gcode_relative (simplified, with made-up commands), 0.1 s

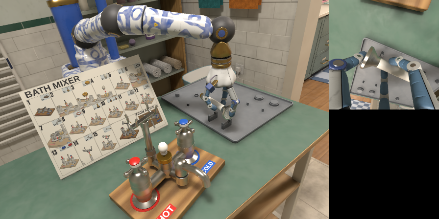R 641 229 106, 0 1 -100, -99 13 0, 44, tips 0 -51 146, 18 11 146, -15 9 146. Base. Camera 1070 -242 498, -74 43 -52, 56 81 -13

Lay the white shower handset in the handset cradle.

G91 G1 X6.5 Y-20.7 Z13.6 A0.2 B0.0 C-4.6 S28.9
